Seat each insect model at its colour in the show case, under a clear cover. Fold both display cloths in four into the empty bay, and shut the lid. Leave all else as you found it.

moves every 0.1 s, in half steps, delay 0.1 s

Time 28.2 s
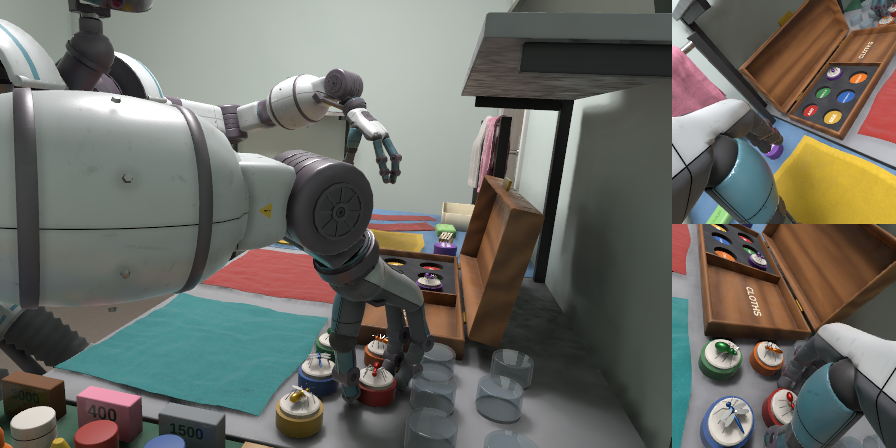C513 R518572375500600500578500562045t521524653i530590655m506589654e402511299 L522532556500600501425500566119t522514652i530370654m506370654e413508633

Rt501513498i500492499m500497500
Rm500496500
Ri500491498m500495499
hold
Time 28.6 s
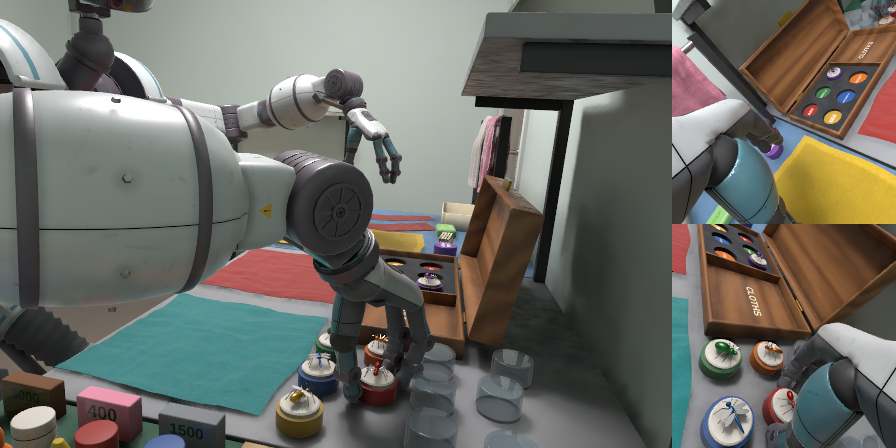C513 R518572375500600500578500562042t521527653i530590655m506590654e402511299 L522532556500600501425500566119t522514652i530370654m506370654e413508633

hold
R500486500
R500470500
R501448503
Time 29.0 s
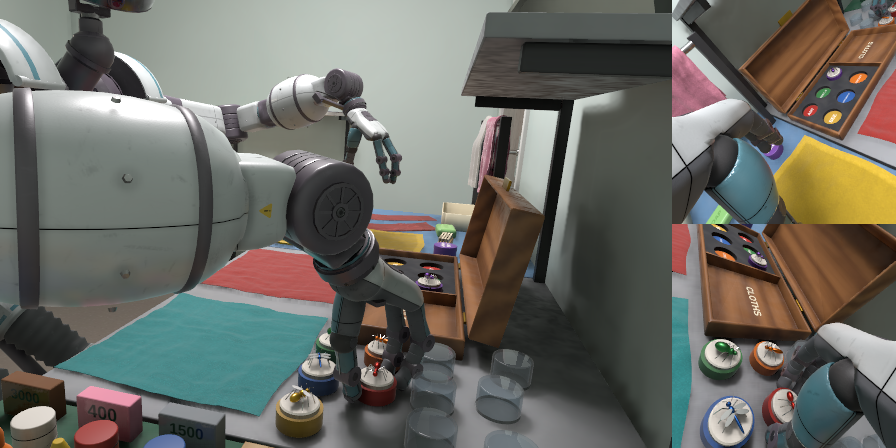C513 R518571375500600500578500562042t521526653i530589654m506589654e402511299 L522532556500600501425500566119t522514652i530370654m506370654e413508633

R502436508
R508434527
R516444549e543494512
R521466569e558498517
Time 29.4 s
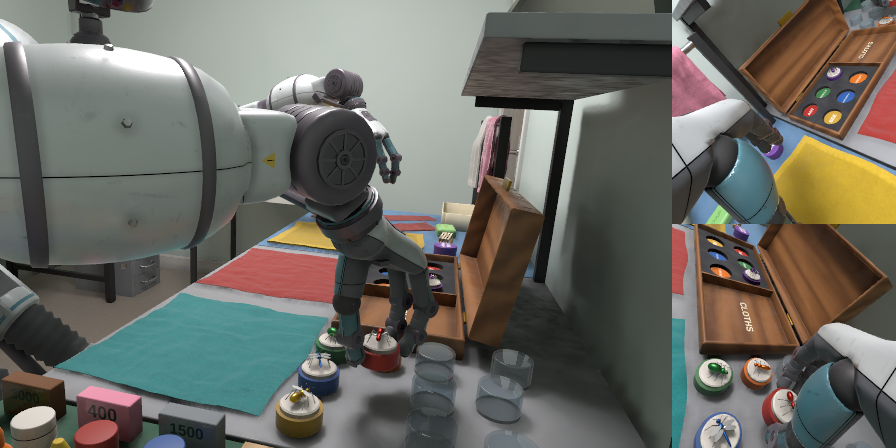C513 R518560377500600500578500562042t521526653i530589654m506589654e404509299 L522532556500600501425500567119t522514652i530370654m506370654e413508633

R522484579500502500500 Le496496502
R519496584
R517498583500502500500
R514500584500502500500
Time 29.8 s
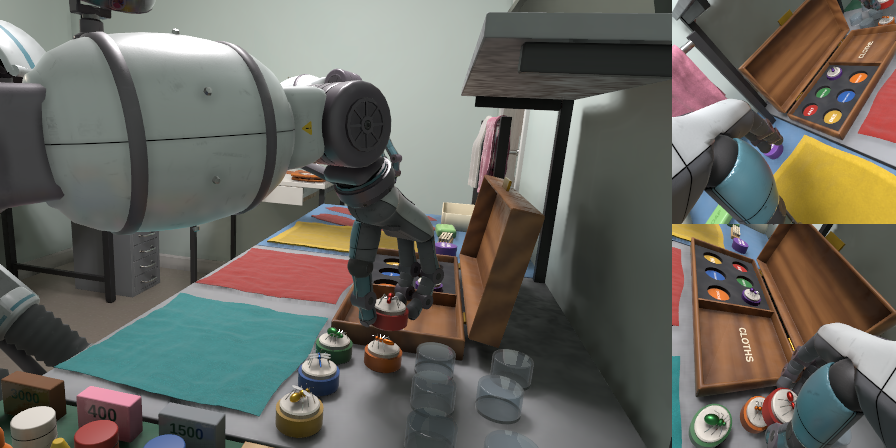C513 R523555392500600500579500562042t521526653i530589654m506589654e416509303 L522532556500600501425500566119t522514652i530370654m506370654e413507633

R517500583
R520500583500502500500
R522500582
R525500581501502498500
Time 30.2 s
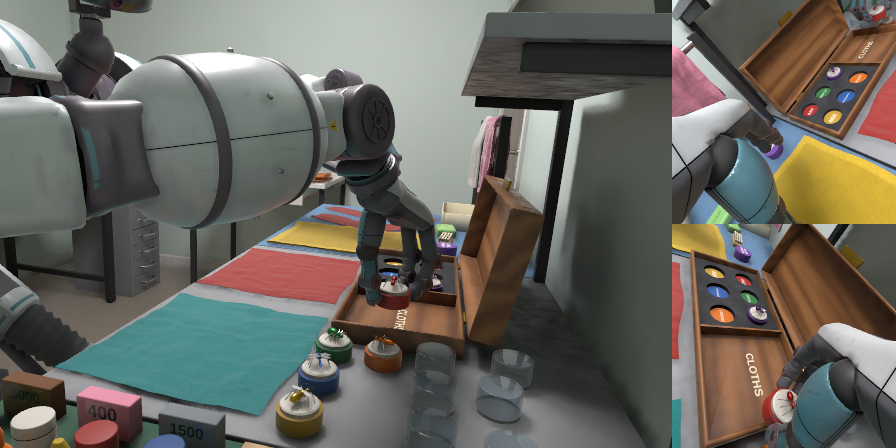C513 R526555409500600500580500561042t521526653i530589654m506589654e429512309 L522532556500600501425499566119t522514652i530370654m506370654e413507633

R529498579501502498500e567506544
R531500580e567504547
R531498580500502500500e566504549
R529502579e566508553
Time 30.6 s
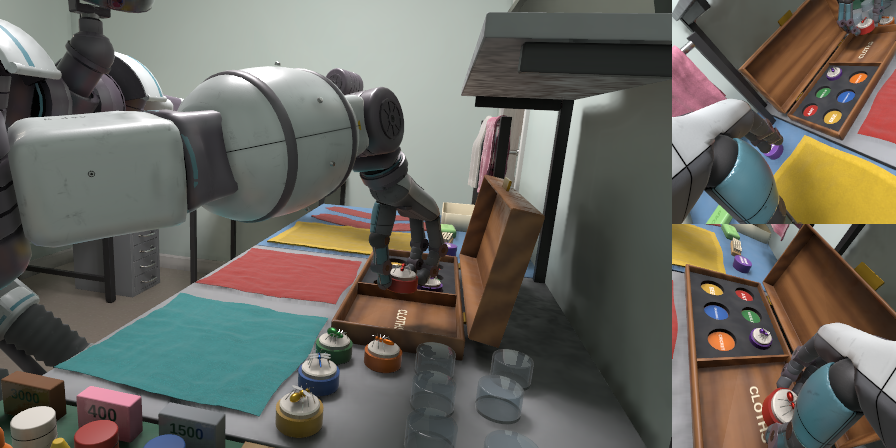C513 R531555425500600500580500559042t521526653i530589654m506589654e442514318 L522532556500600501425500566119t522514652i530370654m506370654e413507633

R529498579499502497500e563506556
R529500579499502497500e561506557
R529498579e558506560
R531500580500502500500e557506562
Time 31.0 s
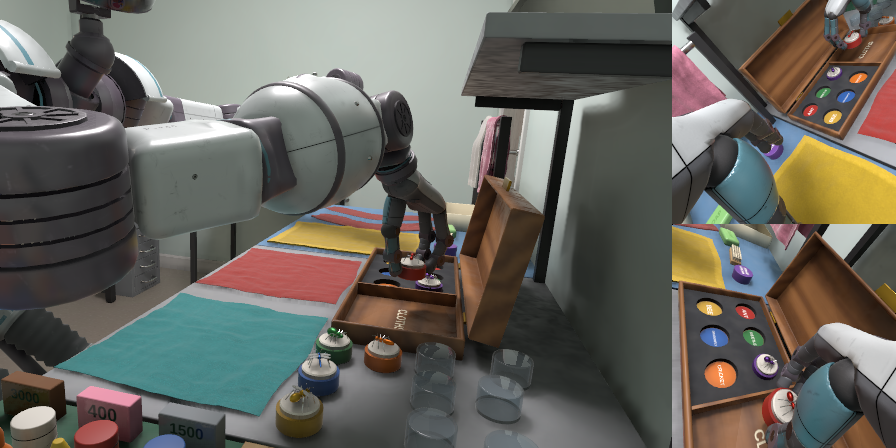C513 R537555441500600500581500558042t521526653i530589654m506589654e455515329 L522532556500600501425499566119t522514652i530370654m506370654e413507633

R531500580e555504565
R529502579500502500500e552502566
R529498579501502498500e550500566
R531498580501504498500e547500567
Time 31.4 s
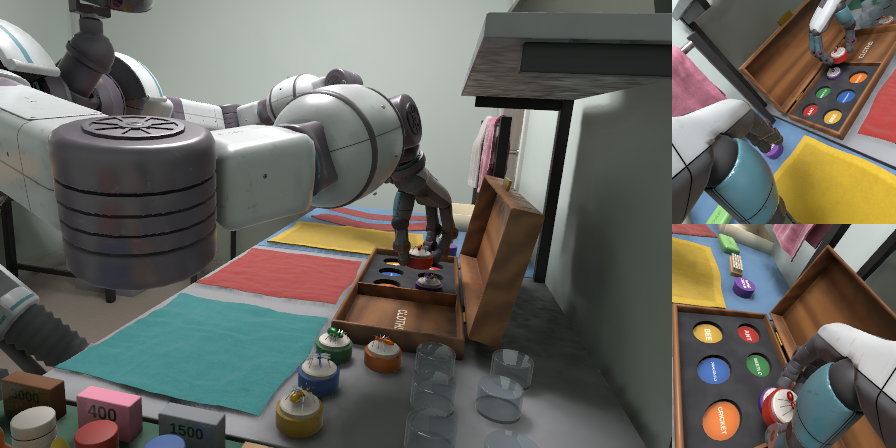C513 R543555457499600500582501557042t521526653i530589654m506589654e466516342 L522532556500600501425499566119t522514652i530370654m506370654e413507633

R531498580
R531498580
R529502579499502497500
R529504576e536498572
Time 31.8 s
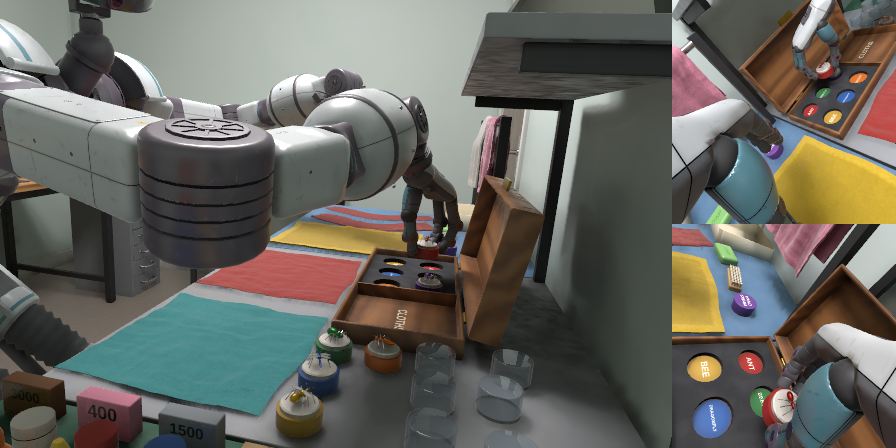C513 R549555473499600500583501556042t521526653i530589654m506589654e476516357 L522532556500600501425499566119t522514652i530370654m506370654e413507633

R527510575e533498570
R524522569501502498500
R520536561
R516536544
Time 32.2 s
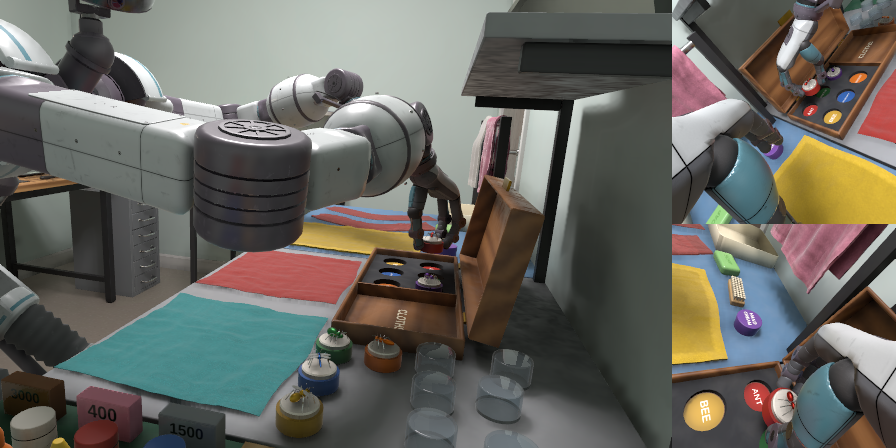C513 R555557488500600500584500555042t521526653i530589654m506589654e482517371 L522532556500600501425499566119t522514652i530370654m506370654e413508633

R511526531
R504512515
R501502506
R500500500
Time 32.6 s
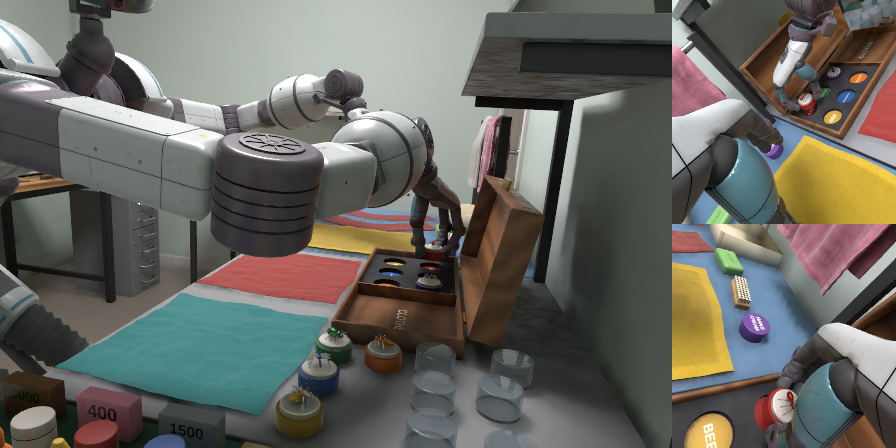C513 R557563495500600500584500554042t521526653i530589654m506589654e484520378 L522532556500600501425500567119t522514652i530370654m506370654e413507633

hold
hold
R500504500
R501510503
R502514504
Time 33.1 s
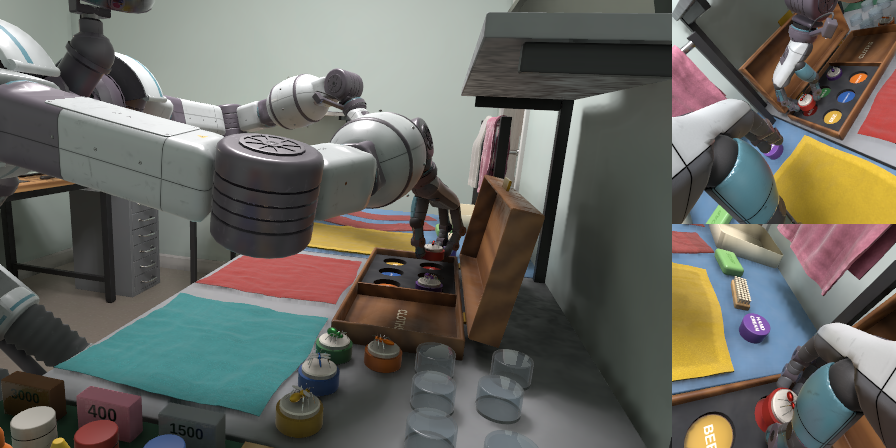C513 R557563495500600500584500554042t521526653i530589654m506589654e484520378 L522532556500600501425500566119t522514652i530370654m506370654e413507633

R502516504
R501516503
R500516500
R500514500e500500500
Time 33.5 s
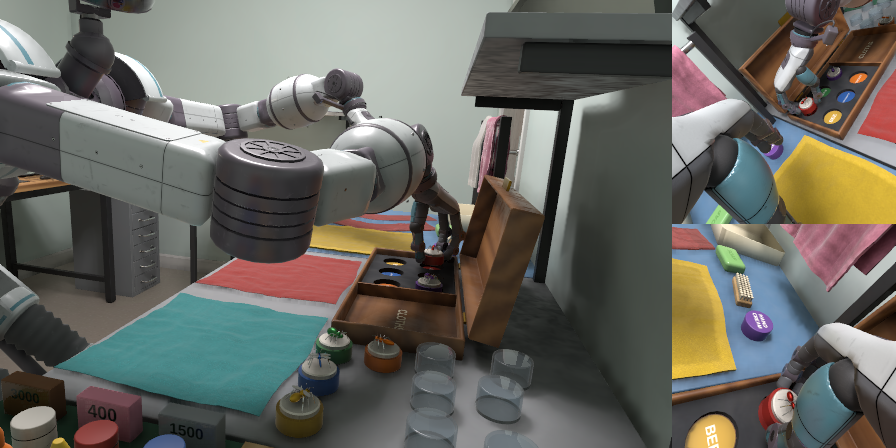C513 R558566496500600500584500554042t521526653i530589654m506589654e484522379 L522532556500600501425500566119t522514652i530370654m506370654e413507633

R501512498
R500508500
hold
hold
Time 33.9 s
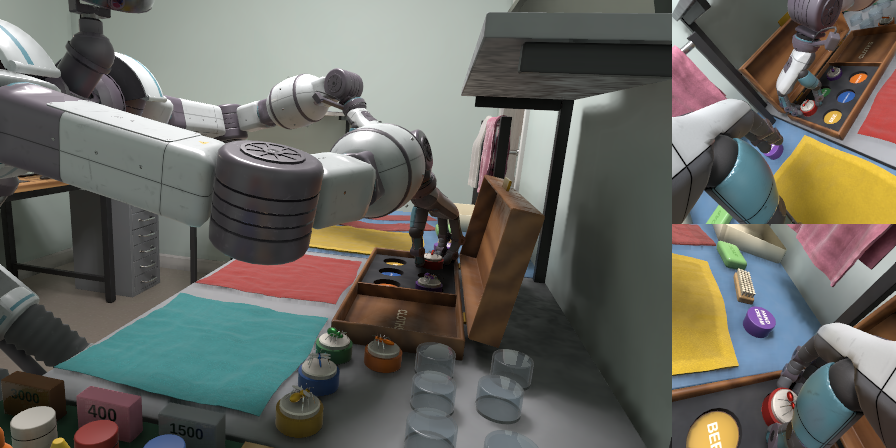C513 R558569496500600500584500554042t521526653i530589654m506589654e484522379 L522532556500600501425500566119t522514652i530370654m506370654e413507633

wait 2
Rt499490500i500499500m500499500
Ri500499500m500499500
Rt499489500i500501500m500501500
Rt499490499i500501500m500501500
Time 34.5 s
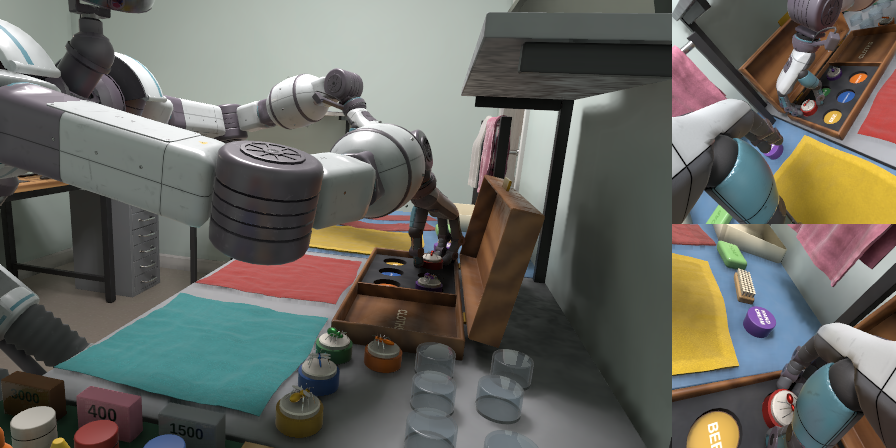C513 R558569496500600500584500554047t520521653i530589654m505588654e484522379 L522532556500600501425500566119t522514652i530370654m506370654e413507633

Rt499492500
Rt500499500i500499500
Rt501505500m500499500
Rt501507500
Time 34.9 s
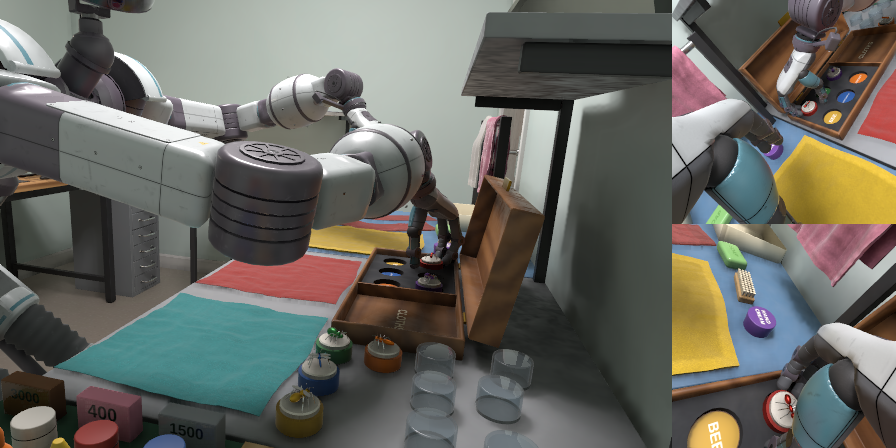C513 R558569496500600500584500554057t519511653i530590654m506589654e484522379 L522532556500600501425500566119t522514652i530370654m506370654e413507633

Rt501509500
Rt501508500
Rt501507500
hold
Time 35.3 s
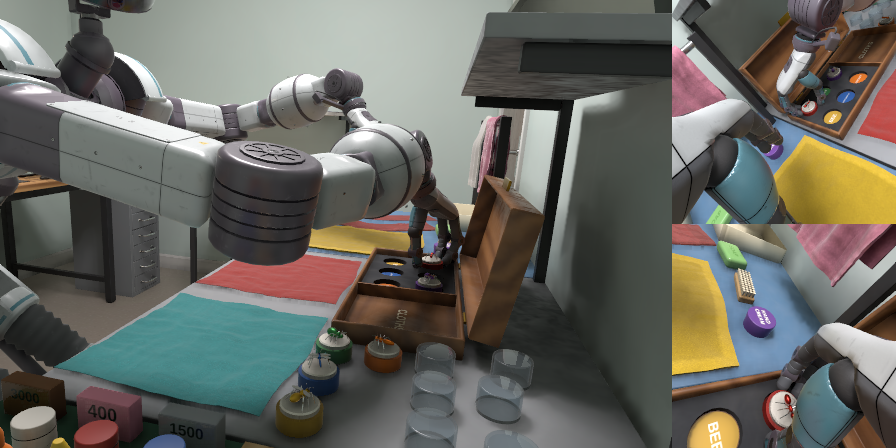C513 R558569496500600500584500554049t520520653i530589654m506589654e484522379 L522532556500600501425500566119t522514652i530370654m506370654e413507633

Rt500501501
R500498500t500498501
R500490500t500495500i500500499
R500480500t499492500i500501500
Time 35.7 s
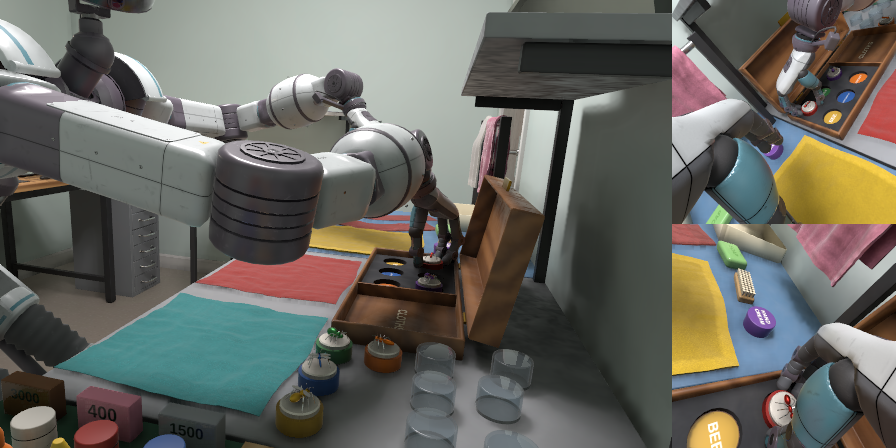C513 R558569496500600500584500554047t521521654i530589654m505589654e484522379 L522532556500600501425500566119t522514652i530370654m506370654e413507633

R500468500t499497499i500500501
R500466500i500500501
R500472500t500502500i500499500
R500482500
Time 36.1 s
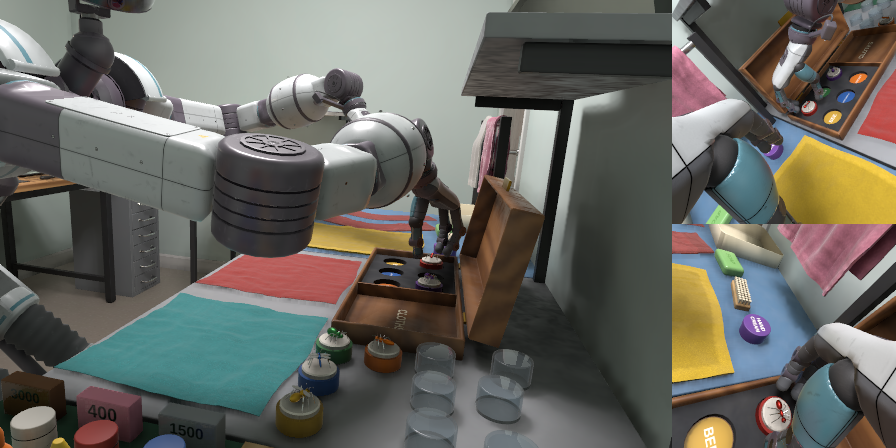C513 R558563496500600500584500554051t520517653i530590655m506588654e484520379 L522532556500600501425500566119t522514652i530370654m506370654e413507633

Rt500501500
hold
hold
R497490493500504500500t501503500i499505500m500506500
R492480483500510500500t501500500i499509500m500509500
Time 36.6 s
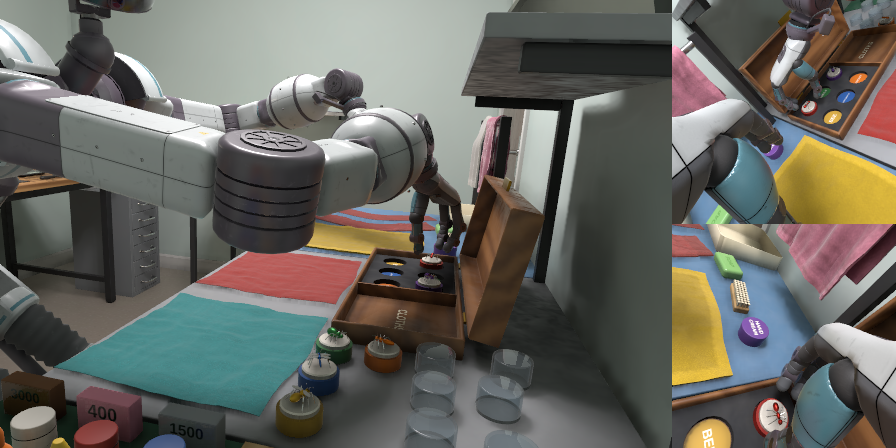C513 R558561496500600500584500554049t520518653i530589655m506588654e485519379 L522532556500600501425500566119t522514652i530370654m506370654e413507633

R485466468500516500500t501498500i500509500m500509500e494478472
R475464457499520502500i500505500e491476463
R472474445500526500500e487482455
R468490440500530500500
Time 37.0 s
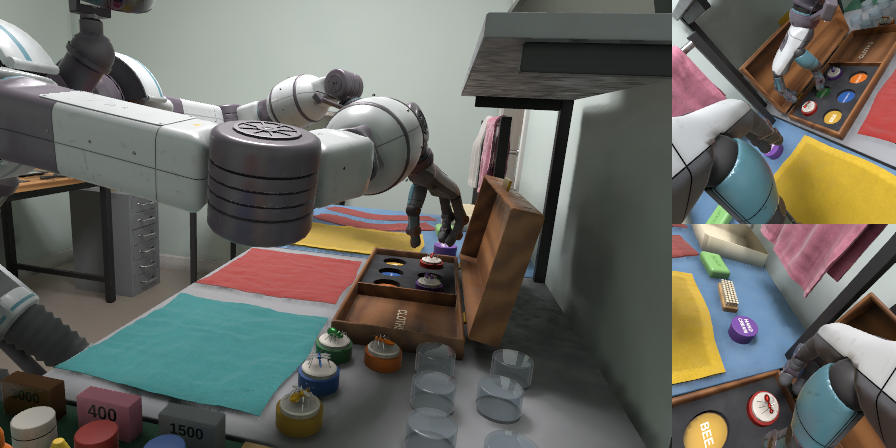C513 R555556490500600500589500546060t521518653i530598655m505598654e483516374 L522532556500600501425500567119t522514652i530370654m506370654e413508633

R468500436499530502500
R467502437499530502500
R467502437499530502500
R467502437499530502500e480496461
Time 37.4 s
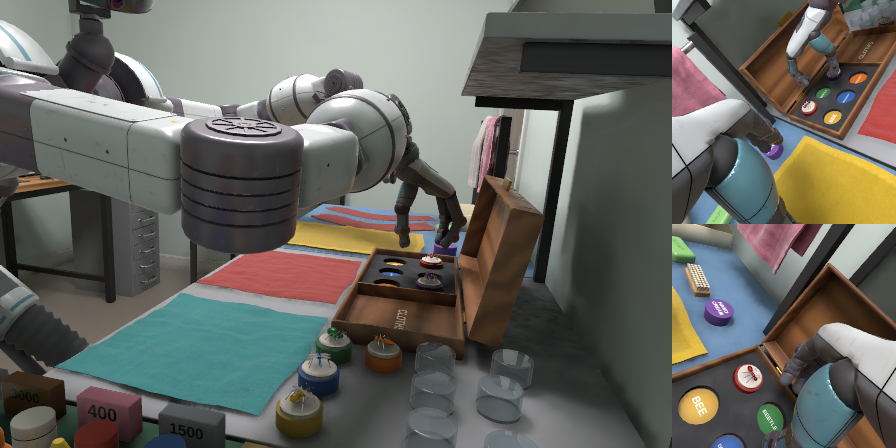C513 R549554478500600500596499527061t521517653i530599655m505599654e480516364 L522532556500600501425500567119t522514652i530370654m506370654e413508633

R468500436499530502500e479494460
R468502436499532502500e479496462
R465502436499532502500e480500465
R467502437499530502500e480500468
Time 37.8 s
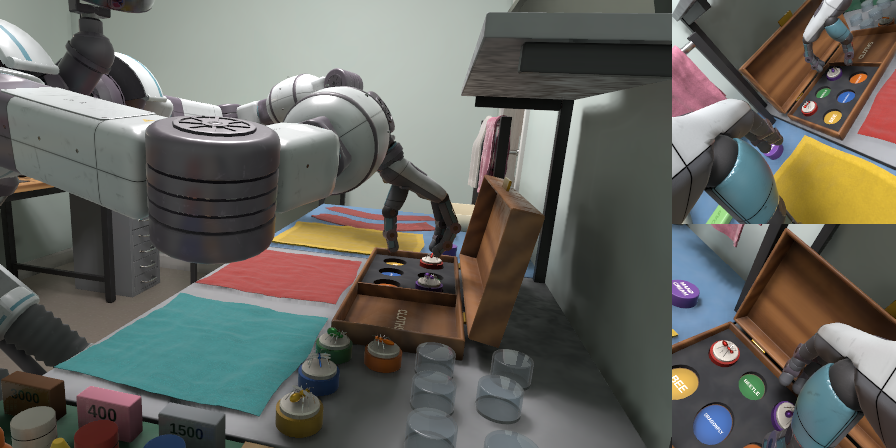C513 R542554465500600501600500505061t521517653i530599655m505599654e475516355 L522532556500600501425500566119t522514652i530370654m506370654e413507633

R467502437499530502500e479500467
R467502437499530502500e477502466
R465502436497530501500e478500468
R467502435497532501500e478500468
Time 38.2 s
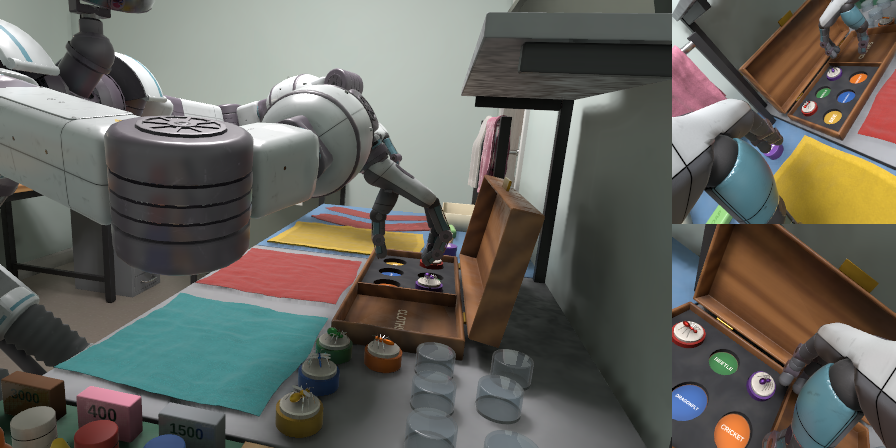C513 R535555453500600501599500484061t521517653i530599655m505599654e470516348 L522532556500600501425500566119t522514652i530370654m506370654e413507633

R467502437499532502500e478500468
R467502437499530502500
R468502436499530502500
R468502436499530502500e475498469
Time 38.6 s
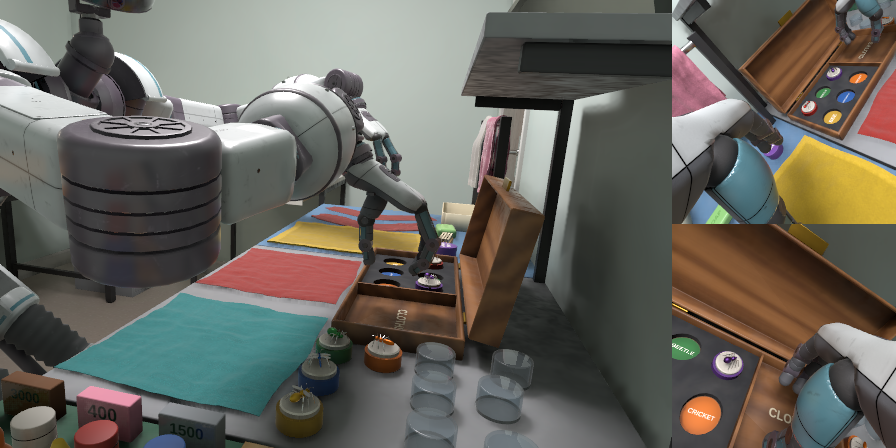C513 R529555440501600501593500463061t521517653i530599655m505599654e465516341 L522532556500600501425500566119t522514652i530370654m506370654e413507633

R467502437499530502500e476472467
R467502437499530502500e477448466
R468500436499532502500e475434465
R468502436499532502500e474434466
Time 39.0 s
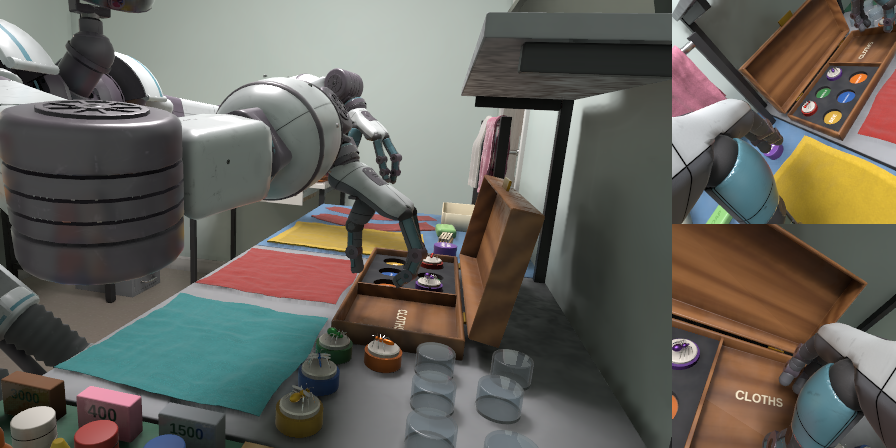C513 R522555427501600501583500445061t521517653i530599655m505599654e460512334 L522532556500600501425500566119t522514652i530370654m506370654e413507633

R467498437499530502500e472432467
R465502436498530503500e473436472
R468500436499530502500e470440473
R467502437499530502500e469440475
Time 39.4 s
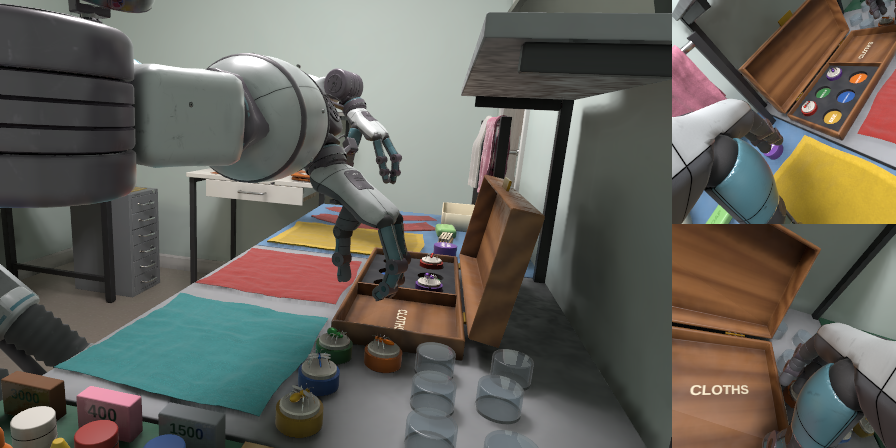C513 R516555414501600500570500428061t521517653i530599655m505599654e454499327 L522532556500600501425500567119t522514652i530370654m506370654e413507633

R469510439499528502500e468442476
R471518442499524502500e468464476
R476522453499518502500e474494481
R482520469499512502500e482510483
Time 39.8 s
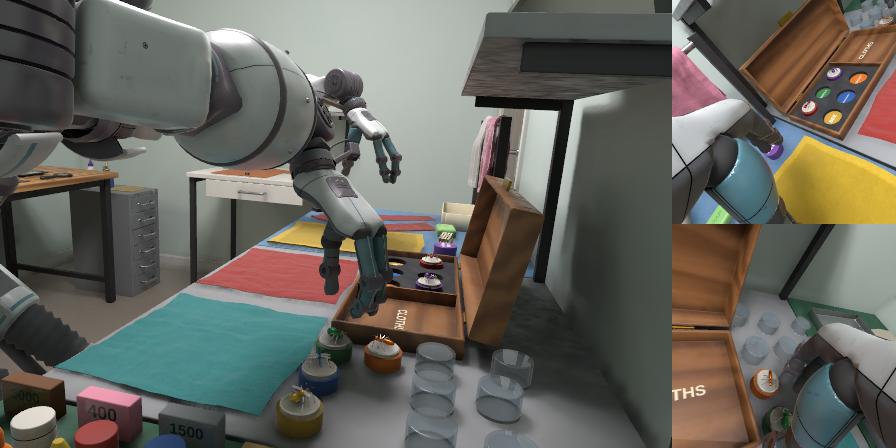C513 R509557402501600500555500416061t521517653i530599655m505599654e447489321 L522532556500600501425500566119t522514652i530370654m506370654e413507633

R494510484e491506492
Re498498499
R500500500
hold
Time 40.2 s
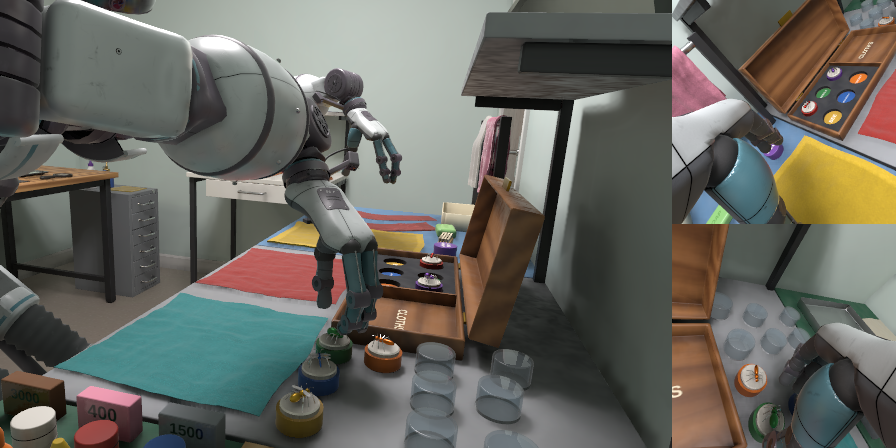C513 R507560397500600500550500413061t521517653i530599655m505599654e445490319 L522532556500600501425500566119t522514652i530370654m506370654e413508633

hold
hold
R500506500
R500512500
R500520500
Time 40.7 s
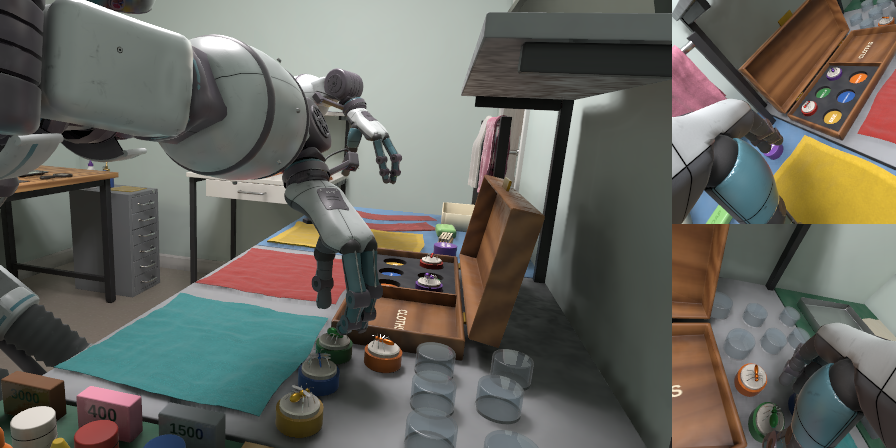C513 R507560397500600500550500413061t521517653i530599655m505599654e445490319 L522532556500600501425500566119t522514652i530370654m506370654e413508633

R501526498
R501532498
R498532499
R500530500
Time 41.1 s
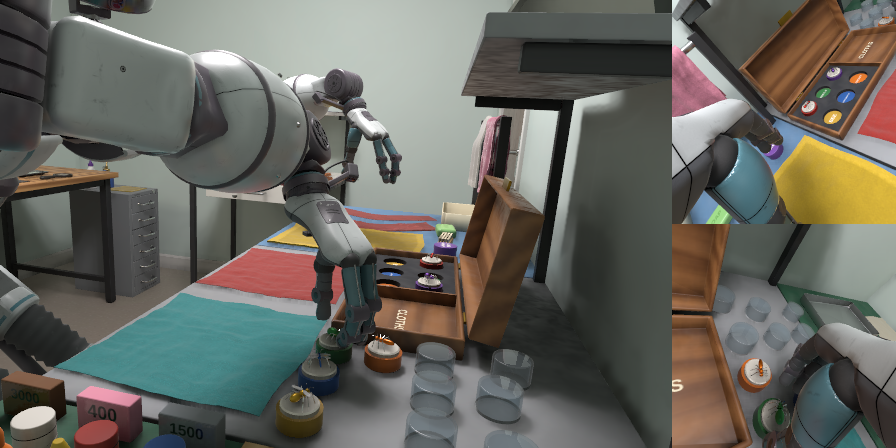C513 R507565397500600500550500413061t521517653i530599655m505599654e445492319 L522532556500600501425500566119t522514652i530370654m506370654e413508633

R499530502e501508498
R500524500e503504502
R500516500
hold
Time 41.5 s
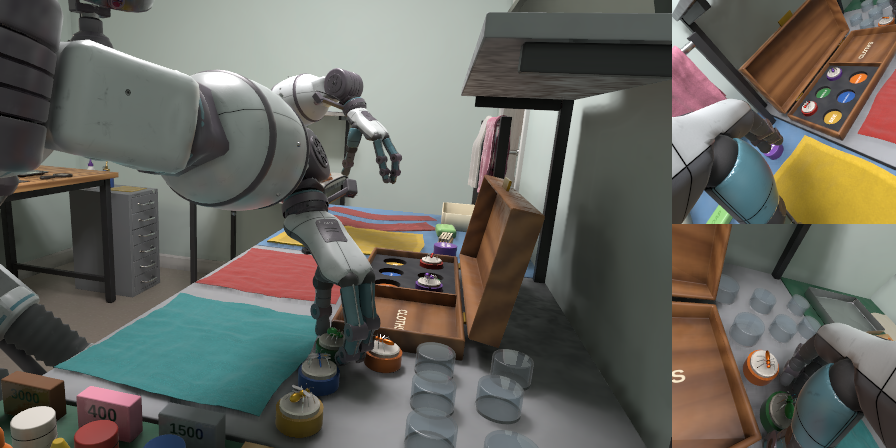C513 R507571397500600500550500413061t521517653i530599655m505599654e446494320 L522532556500600501425500566119t522514652i530370654m506370654e413507633

R500502500
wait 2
Rt500505500i500497500m500497500
Rt500506500i500495500m500495500
Rt500506500i500495500
